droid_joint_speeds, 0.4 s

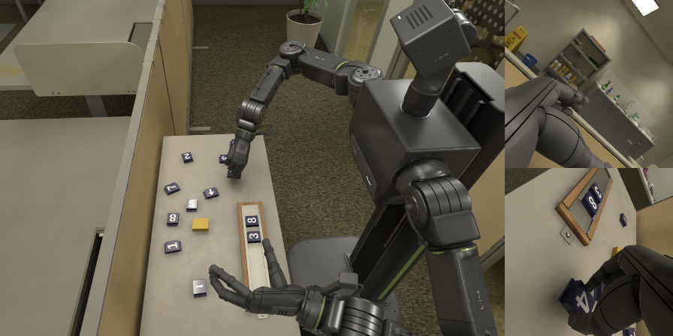R joints 73 64 -91 122 73 -40 -26, 454 -154 38, 32 -5 -95, 16 99 0, 16, tips 13 20 104, 12 60 105, 6 37 56, -8 34 51, -18 33 46. L joints -11 60 33 126 88 -30 78, 478 310 339, 45 -89 3, -89 -45 -5, 81, tips 13 10 103, 18 -89 104, 3 -89 105, -11 -90 102, -24 -88 86. Torso joints 631. Base. Camera 510 568 829, -11 -68 -73, -99 11 4

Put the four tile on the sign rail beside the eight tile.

[-0.01, -0.64, 0.03, 0.11, -0.42, -0.28, 0.56, 0.98, -0.003, 0.000, 0.001, 0.000, 0.000, 0.000, 0.000, 0.000, 0.000, 0.000, 0.002, -0.004, -0.001, 0.003, -0.004, 0.00, 0.00, 0.00, 0.00, 0.00, 0.00, 0.01, 0.00, 0.000, 0.000, 0.000, 0.000, 0.000, 0.000, 0.000, 0.000, 0.000, 0.000, 0.000, 0.000, 0.000, 0.000, 0.000, -0.001, 0.000, 0.000, 0.000]
